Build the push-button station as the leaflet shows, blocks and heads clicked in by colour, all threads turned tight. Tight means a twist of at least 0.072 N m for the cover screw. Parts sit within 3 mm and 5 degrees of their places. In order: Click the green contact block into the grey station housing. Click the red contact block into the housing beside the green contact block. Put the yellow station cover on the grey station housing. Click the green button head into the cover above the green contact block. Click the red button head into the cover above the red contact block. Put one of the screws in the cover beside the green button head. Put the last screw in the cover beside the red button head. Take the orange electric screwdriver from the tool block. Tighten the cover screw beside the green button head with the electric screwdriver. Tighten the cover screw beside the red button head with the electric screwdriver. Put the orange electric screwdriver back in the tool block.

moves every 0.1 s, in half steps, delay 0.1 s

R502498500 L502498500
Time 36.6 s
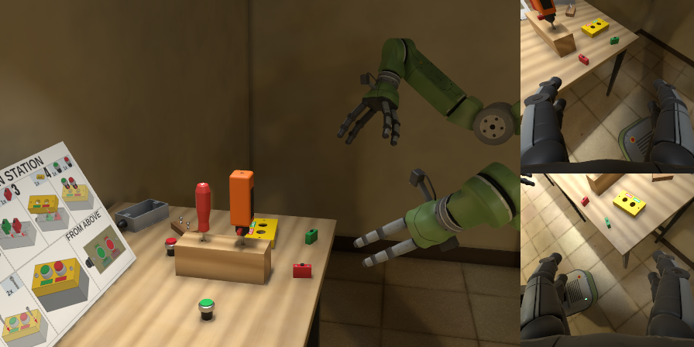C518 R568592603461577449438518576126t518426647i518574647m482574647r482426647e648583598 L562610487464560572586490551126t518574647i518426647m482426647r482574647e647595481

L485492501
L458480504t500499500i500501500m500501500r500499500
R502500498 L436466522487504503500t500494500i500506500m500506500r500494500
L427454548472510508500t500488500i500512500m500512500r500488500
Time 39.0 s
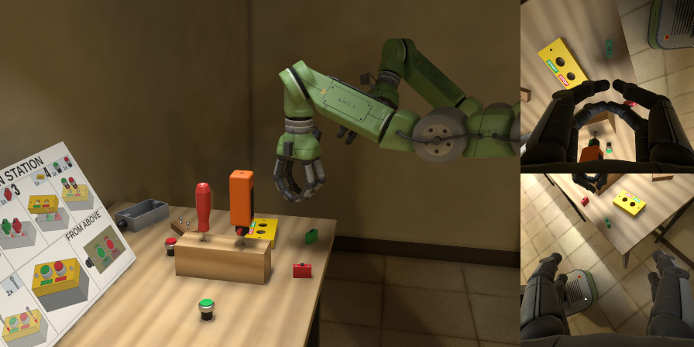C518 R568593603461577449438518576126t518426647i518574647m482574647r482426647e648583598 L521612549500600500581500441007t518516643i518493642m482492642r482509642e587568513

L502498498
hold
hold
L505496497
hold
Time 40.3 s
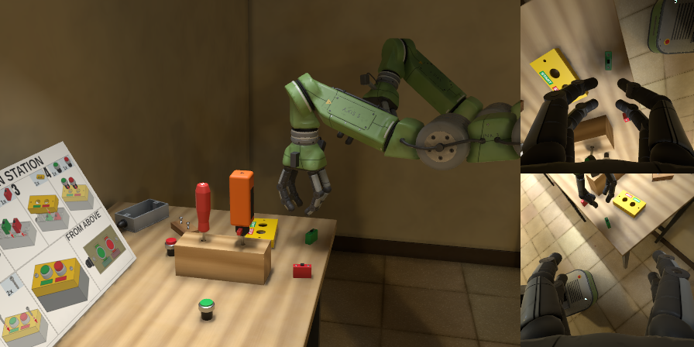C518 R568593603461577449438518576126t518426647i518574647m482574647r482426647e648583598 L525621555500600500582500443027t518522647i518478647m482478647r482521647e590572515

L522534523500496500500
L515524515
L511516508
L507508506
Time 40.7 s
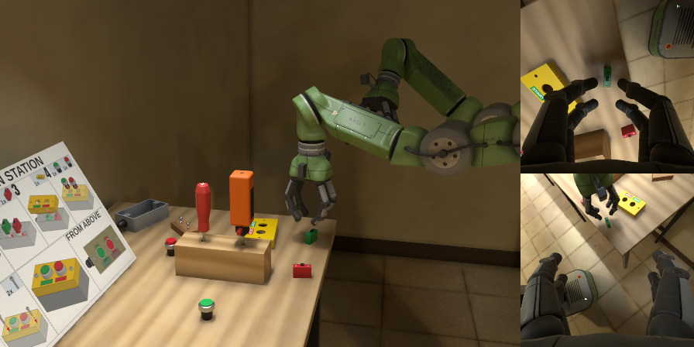C518 R568593603461577449438518576126t518426647i518574647m482574647r482426647e648583598 L529628559500600499584500445027t518522647i518478647m482478647r482521647e593575517

L506504501500498500500
L504502499
hold
hold
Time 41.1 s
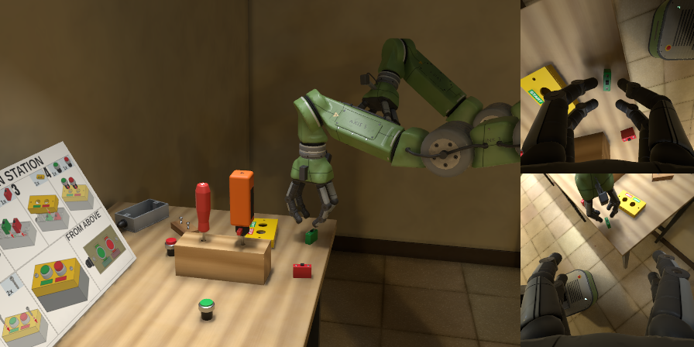C518 R568593603461577449438518576126t518426647i518574647m482574647r482426647e648583598 L530629560500600499584500446027t518522647i518478647m482478647r482521647e594576517

L502498498
hold
L502502498
L504520501502502500500
L505538505
L505540503
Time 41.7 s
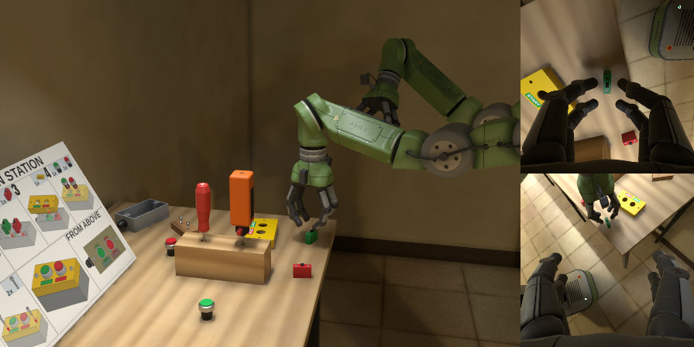C518 R568593603461577449438518576126t518426647i518574647m482574647r482426647e648583598 L530633560500600500584500445027t518522647i518478647m482478647r482521647e594577517

L504532501
L502516498
hold
hold
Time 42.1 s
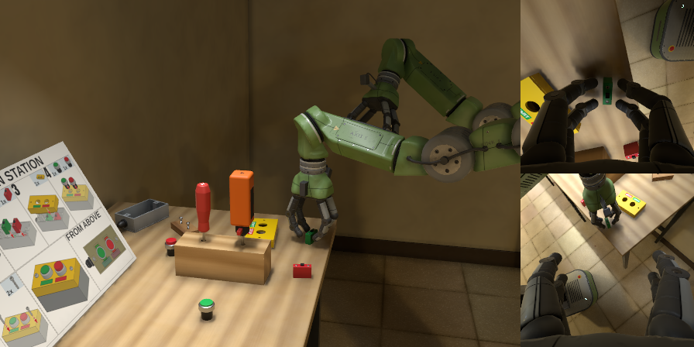C518 R568593603461577449438518576126t518426647i518574647m482574647r482426647e648583598 L530639561500600500584500445027t518522647i518478647m482478647r482521647e594579517

Lt500497500i500503500m500503500r500497500
Lt500495500i500505500m500505500r500495500
Lt500495500i500505500m500505500r500495500
Lt500495500i500505500m500505500r500495500
Lt500495500i500505500m500505500r500495500
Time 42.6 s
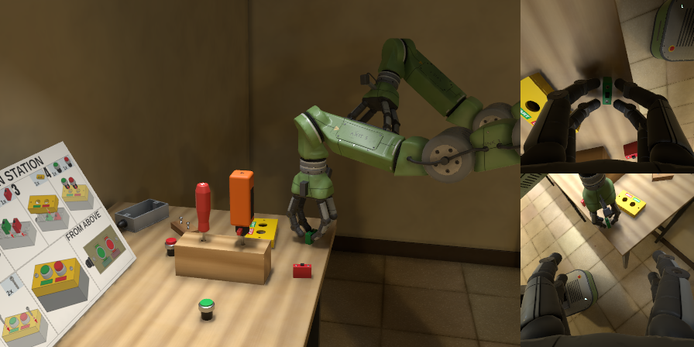C518 R568593603461577449438518576126t518426647i518574647m482574647r482426647e648583598 L530638561500600500584500445018t518517647i518483647m482483647r482517647e594579517

Lt500495500i500505500m500505500r500495500
Lt500495500i500506500m500506500r500494500
Lt500499499i500502499m500501499r500499499
Lt500492497i500512495m500512495r500488495
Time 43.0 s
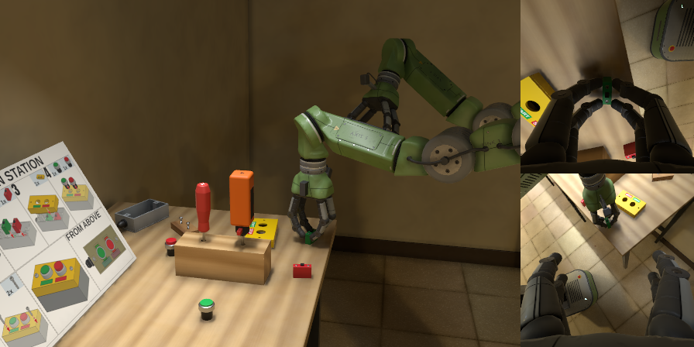C518 R568593603461577449438518576126t518426647i518574647m482574647r482426647e648583598 L530638561500600500584500445011t518513647i518486648m482486648r482513647e594579517

Lt500484492i500523488m500522488r500478488
Lt500479489i500529484m500529484r500471484
hold
Lt500481490
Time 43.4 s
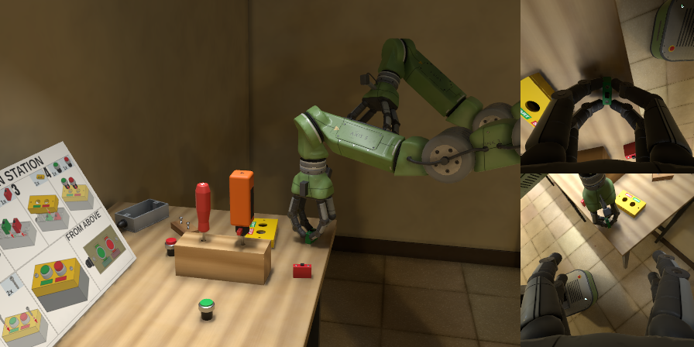C518 R568593603461577449438518576126t518426647i518574647m482574647r482426647e648583598 L530638561500600500584500445008t519511646i518487646m482488646r482512646e594579517

Lr500473486
hold
R503496496502498502500t500503500i500498500m500498500r500502500 L502496498t500487494i500521490m500519491r500481491
R508486491509488508500t500508500i500492500m500492500r500508500 L502478498
R514476482520478514500t500512500i500488500m500488500r500512500 L502454498500500502500
R521464476528468522500t500511500i500489500m500489500r500511500 L504424493501502504500
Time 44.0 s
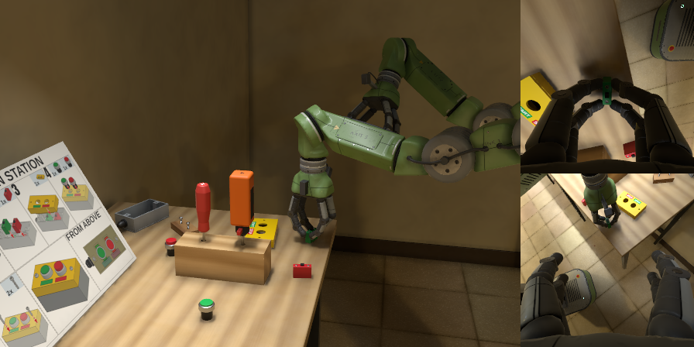C518 R569591603461578450434515574125t518430647i518571647m482571647r482429647e649583598 L530637561500600500583500445008t519512646i518487646m482488646r482512646e594579517

R525456470533460527500t500508500i500489500m500489500r500511500 L505402485501510506500e501488496
R525454466535454528500t500506500i500489500m500489500r500511500 L504390470501520513500t500485493i500524489m500522490r500478490
R525458466536454526500t500504500i500490500m500490500r500510500 L505388456500530520500t499483492i500526487m500525488r500476488
R525464468536454524500t500505500i500496500m500496500r500504500 L506390450499534522500t499481490i500529484m500527485r500473485
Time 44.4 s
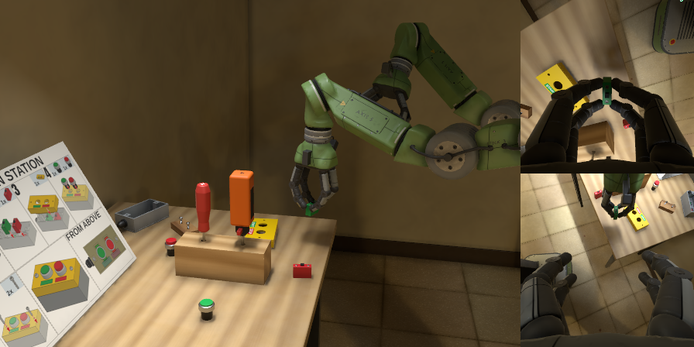C518 R573583597459581458416485552099t518442647i518556647m482556647r482444647e652579593 L530617558493600502579506439008t519512646i518487646m482488646r482512646e596577515

R525468468536454522500t500507500i500497500m500497500r500503500 L505390448499536524500
R525474468536454522500t500508500i500482499m500482499r500518499 L506392442498540528500t500481490
R525478470536454522500t500498500i500499500m500499500r500501500 L507396436495542532500m500527486r500473486
R525482470537454520500t500501500i500502500m500502500r500498500 L508404432493546535500
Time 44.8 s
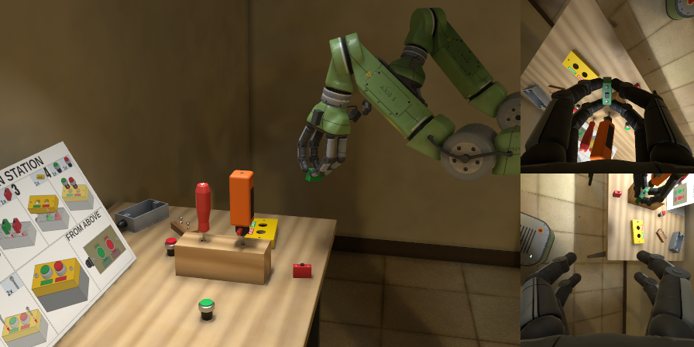C518 R578576590458585467409460512083t518449647i518548647m482548647r482452647e657574586 L531593546475596507556520420008t518511646i518488646m482488646r482512646e601576509

R525484468539452518500i500508500m500508500r500492500e536474466 L507414428488548540500
R525486468540452516500 L505434426483548541500
R525488468538452514500 L505454426481544541500
R523494468538454512500 L504470440485536534500
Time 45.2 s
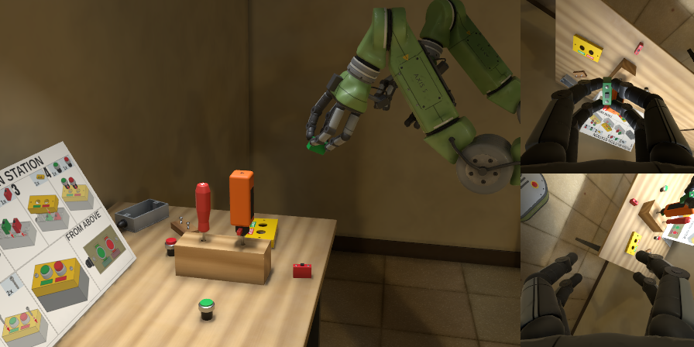C518 R583573584456587477420450467084t518450647i518549647m482550647r482451647e665570578 L531574531451586513517524405008t519511646i518488646m482488646r482512646e605581502

R523496470539452510500 L505480458487526524500
R525500470539452510500 L502490478491512512500t500484492i500525487m500523488r500477488
R527504469539452508500 Lt500487494i500521490m500519491r500481491
R527510469540452506500
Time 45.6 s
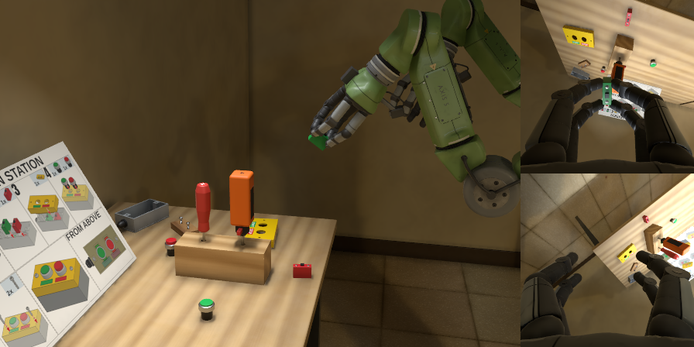C518 R588572577455588487443461428084t518450647i518550647m482550647r482450647e671569572 L531570521438576517493517402008t519511646i518488646m482488646r482512646e606588497

R527514469538450504500 L504498501
R527518469538450504500
R525520468538452504500
R520516473532462503500 L502498498
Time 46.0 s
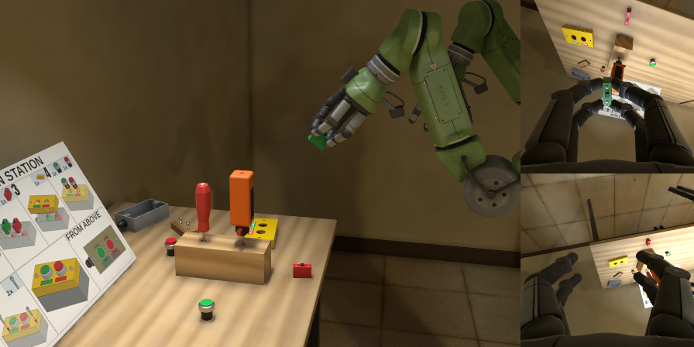C518 R593575571454589497477485404084t518450647i518550647m482550647r482450647e678573568 L531570521438577517494516402008t519512646i518487646m482488646r482512646e606588497

R516512483522474501500
R510506492510486500500
hold
R502500500500500500500
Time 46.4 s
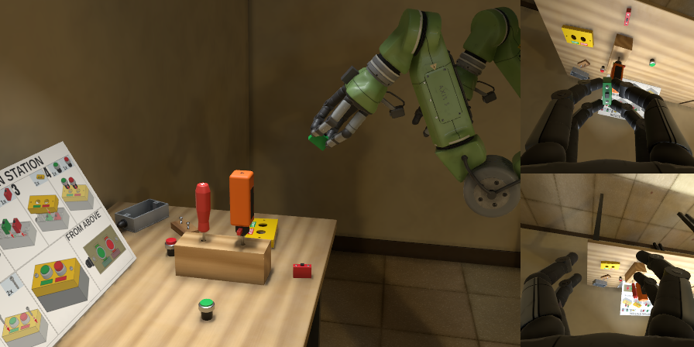C518 R596578567453588503499503400084t518450647i518550647m482550647r482450647e683575566 L531569521438577517494516402008t519512646i518487646m482488646r482512646e606588497

hold
hold
hold
R504498499
R506498499
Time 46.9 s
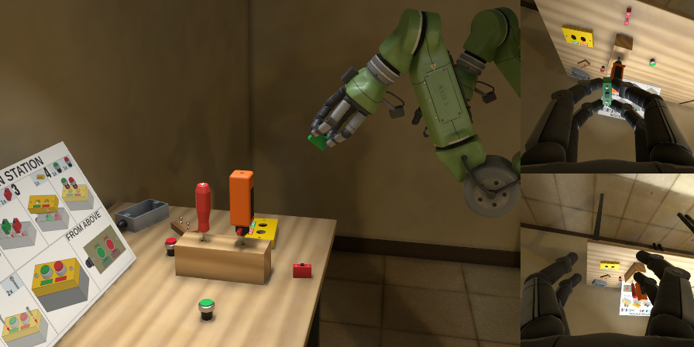C518 R596578567453588503499503400084t518450647i518550647m482550647r482450647e683575566 L531570521438577517494516402008t519512646i518487646m482488646r482512646e606588497

R504498499
hold
hold
hold
R502490500e494496501 L504490501e500492500
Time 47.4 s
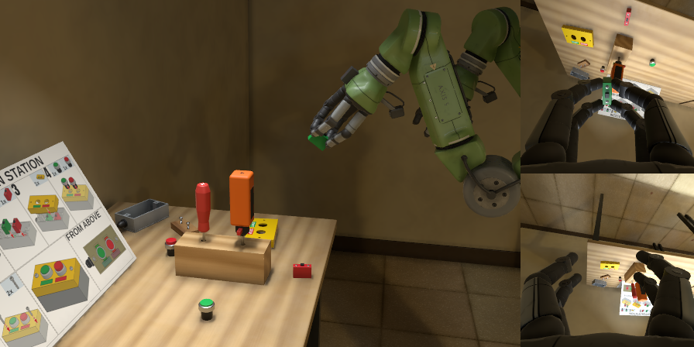C518 R597578566453588503499503400084t518450647i518550647m482550647r482450647e683575566 L531570521438577517494516402008t519512646i518487646m482488646r482512646e606588497

R502474500e494480501 L504474501e500476500
R504458501e496462499 L502458498e498460500
R504450499e496452499 L502446498e496450499
R504446499e494452501 L504444499e496448499
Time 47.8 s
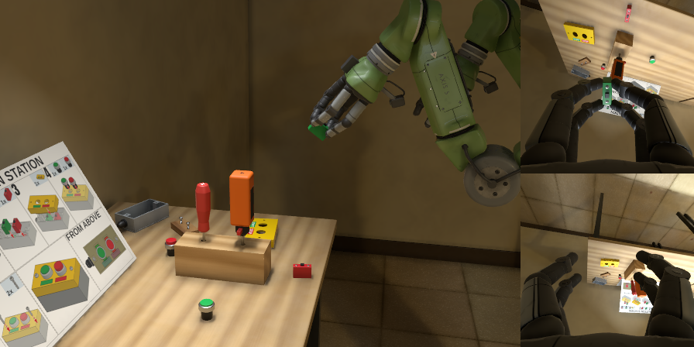C518 R597571567453588503499503400084t518450647i518550647m482550647r482450647e682570566 L531563521438577517494516402008t519512646i518487646m482488646r482512646e606583497

R502452500e496454499 L504452501e498454500
R502456500e498456500 L502456500e498456500
R502456500e500456500 L502456500e498456500
R502464500e504460501 L502462498e500464498
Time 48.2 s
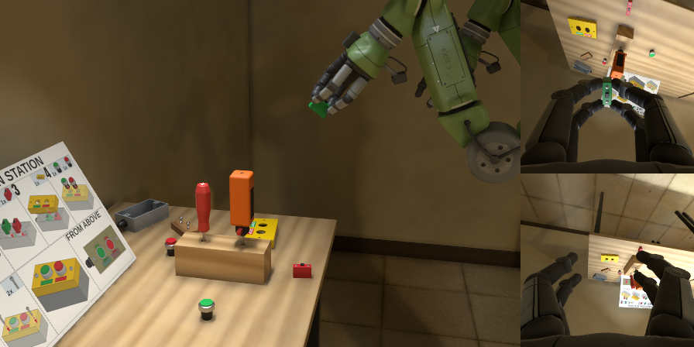C518 R597561566453588503499503400084t518450647i518550647m482550647r482450647e682560566 L531552521438577517494516402008t519512646i518487646m482488646r482512646e606572497

R504478499e504474501 L504478499e505476497
R504494499 Le504492499
hold
hold
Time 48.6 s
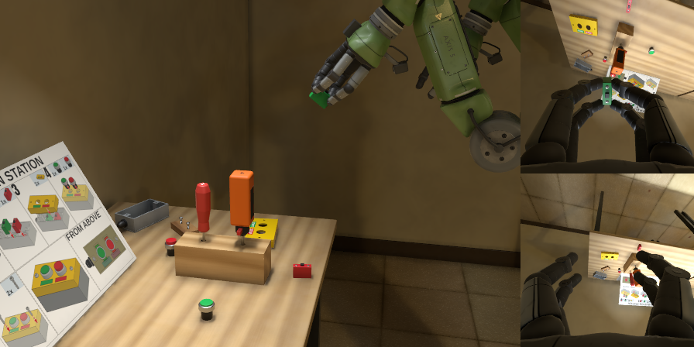C518 R597557566453588503499503400084t518450647i518550647m482550647r482450647e682554566 L531549521438577517494516402008t519512646i518487646m482488646r482512646e607567497

hold
hold
B501499501
Lt499486494i501521490m501519492r501481492 B504496502
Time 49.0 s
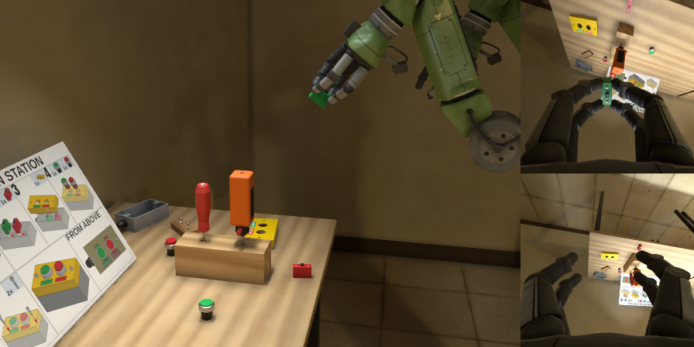C518 R597557567453588503499503400084t518450647i518550647m482550647r482450647e682554566 L531549521438577517494516402008t519512646i518487646m482488646r482512646e606567497

B509492505
L501498504 B514488507
B519483510
B523479512
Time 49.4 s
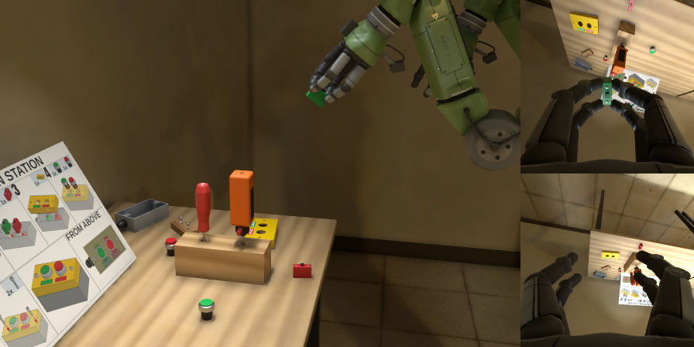C518 R594557570453588503500503400084t518450647i518550647m482550647r482450647e680554570 L529548523437576516495517402008t518512646i518488646m482488646r482512646e605567500

B527476515
B531473517
L502498500 B535469519
B538466521
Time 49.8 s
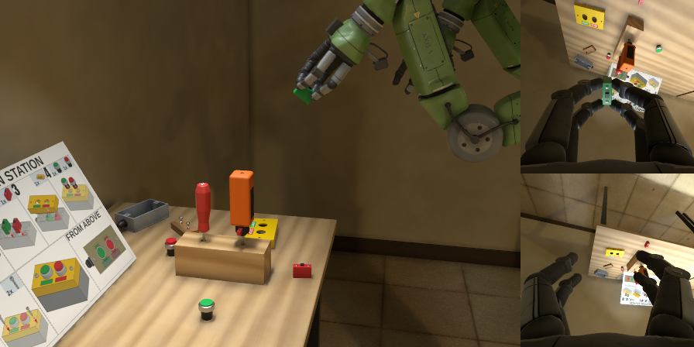C518 R586557582453588500505503400084t518450647i518550647m482550647r482450647e672554585 L523548532437577513500516401008t518512646i518488646m482488646r482512646e601567511

B542464522
B545461524
B547459525
B549457527
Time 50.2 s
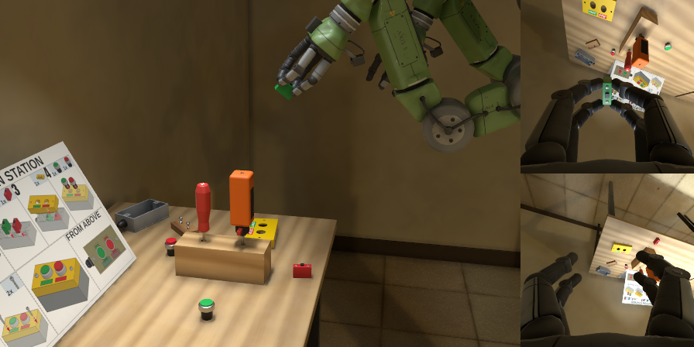C518 R573557598453588497512503401084t518450647i518550647m482550647r482450647e659554606 L514548544436576508507517402008t518512646i518488646m482488646r482512646e593567528

B552455528
R502498500 B553454528
B554453529
B554453529
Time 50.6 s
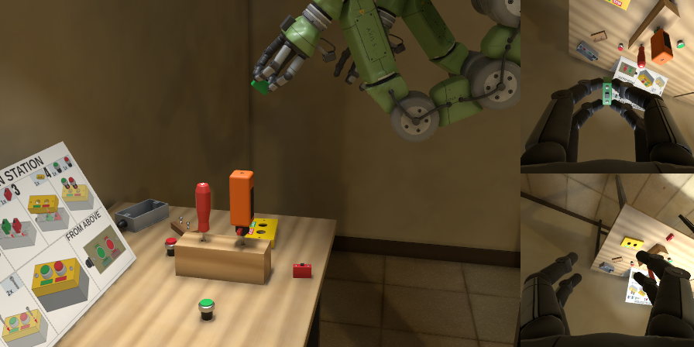C518 R556557616454588493521503402084t518450647i518550647m482550647r482450647e641554632 L501548558436577503516516403008t518512646i518488646m482488646r482512646e582567548

B554453529
B554454529
B554454529
B552455528
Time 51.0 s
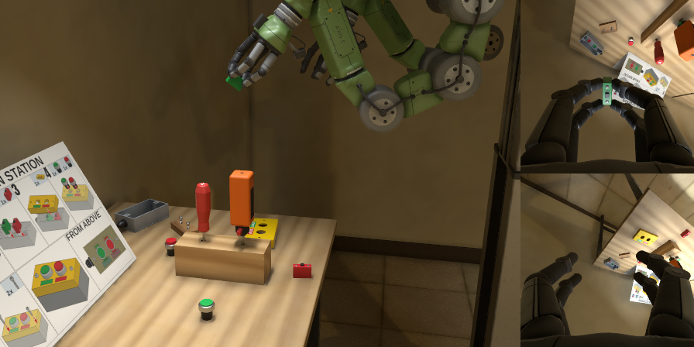C518 R536557634455588488529503404084t518450647i518550647m482550647r482450647e620554657 L487548571436577497524516404008t518512646i518488646m482488646r482512646e568567568

B551456527
B548458526
B546459525
B544461524
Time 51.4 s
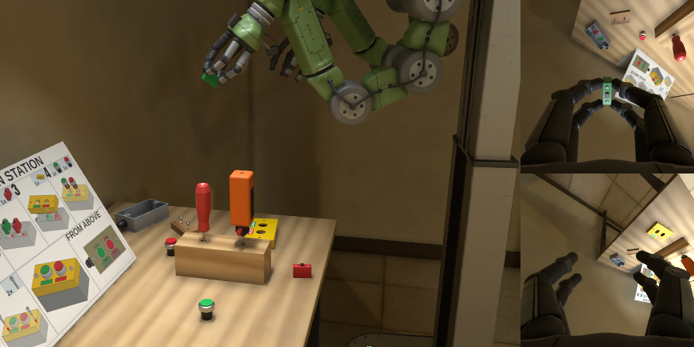C518 R516557648456588485537503407084t518450647i518550647m482550647r482450647e598554678 L473549581436577491532516407008t518512646i518488646m482488646r482512646e554567586

B541464522
B537467520
B534470518
B530474516
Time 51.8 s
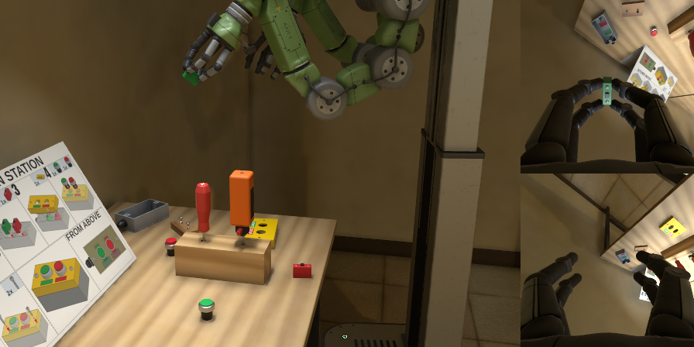C518 R500557659457588482543503410084t518450647i518550647m482550647r482450647e579554695 L461548589437577487538516409008t518512646i518488646m482488646r482512646e541567599

B526478514
B521481512
B516485509
B512489506
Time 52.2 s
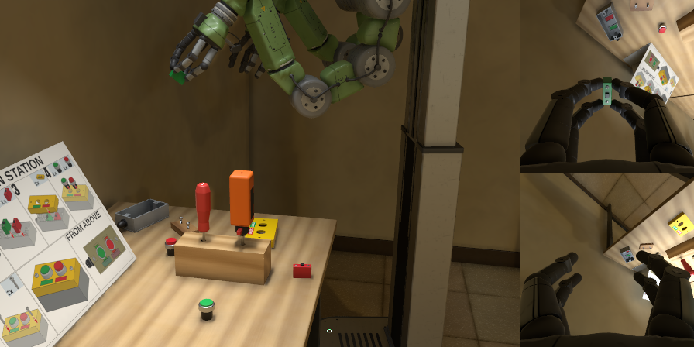C518 R489557665458588480547503412084t518450647i518550647m482550647r482450647e566554704 L454549593438577485542516411008t518512646i518488646m482488646r482512646e533567607

B508493504
hold
B505499503
B512499506
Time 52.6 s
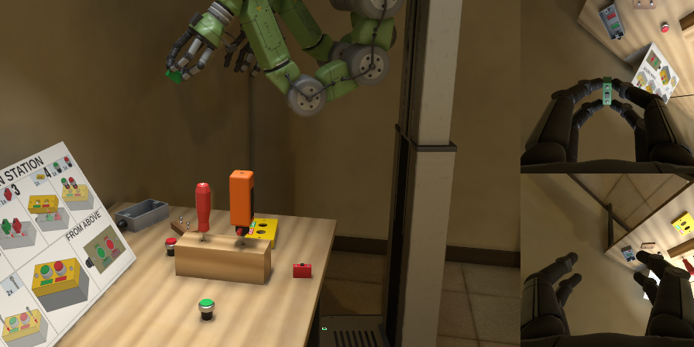C518 R487557666458588480548503412084t518450647i518550647m482550647r482450647e562554707 L452548595438577484543516411008t518512646i518488646m482488646r482512646e530567610

B522498511
B531498515
B539497518
B545496521
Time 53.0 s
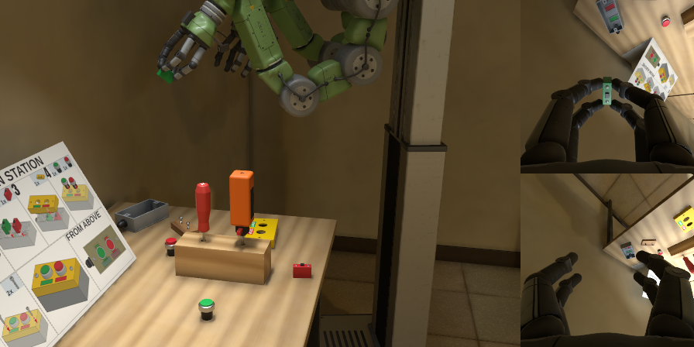C518 R478556662458588478551503414084t518450647i518550647m482550647r482450647e552554707 L445548589438576482546517413008t518512646i518488646m482488646r482512646e522567608

B549496523
B551496524
B551496525
B551496525
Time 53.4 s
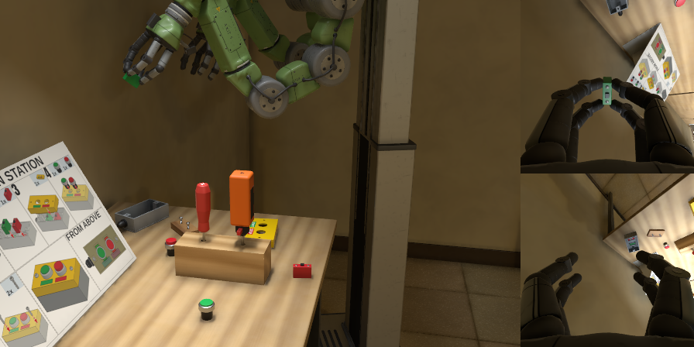C518 R454557656460588475557503418084t518450647i518550647m482550647r482450647e528554705 L427549581440577477552516416008t518512646i518488646m482488646r482512646e505567605

B549496524
B544497521
B538497518
B532497515
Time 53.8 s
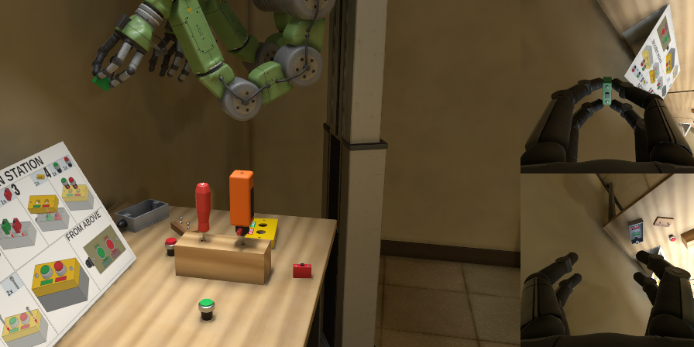C518 R434557648462588473563503422084t518450647i518550647m482550647r482450647e504554702 L413549571442577473558516420008t518512646i518488646m482488646r482512646e489567601

B524498512
B515499507
hold
hold
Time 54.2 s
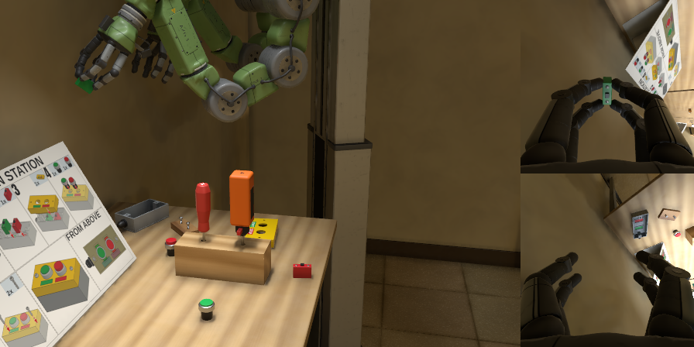C518 R426557644463588471565503424084t518450647i518550647m482550647r482450647e492554700 L406549566443577472560516422008t518512646i518488646m482488646r482512646e480567598

hold
hold
hold
hold
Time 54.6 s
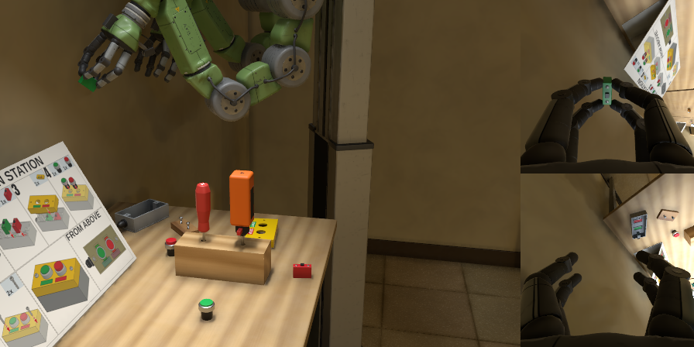C518 R428557644463588471565503424084t518450647i518550647m482550647r482450647e491554700 L408548567442576471560517422008t518512646i518488646m482488646r482512646e480567598

hold
hold
hold
hold
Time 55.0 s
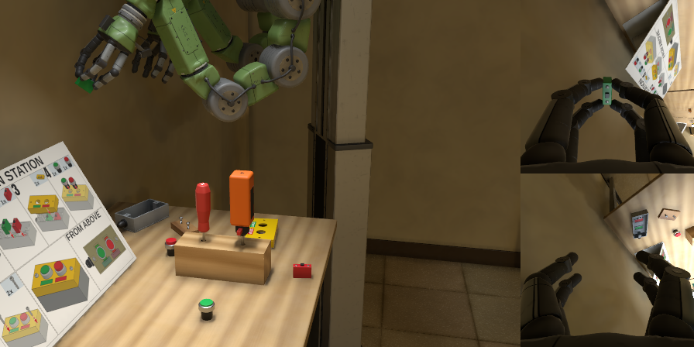C518 R426557644463588471565503424084t518450647i518550647m482550647r482450647e491554700 L407549566442577472560516422008t518512646i518488646m482488646r482512646e480567598

L505510513496514491500
L507526526490528481500
L507540536485542474500
L509552545482550470500
